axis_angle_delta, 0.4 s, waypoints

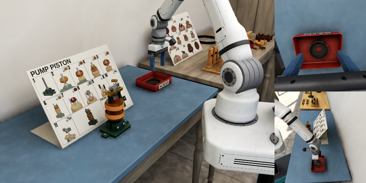R 390 -416 114, 0 0 -100, 47 88 0, 82. Base. Camera 260 999 647, 15 -89 -43, -99 -17 0

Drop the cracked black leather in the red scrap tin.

done
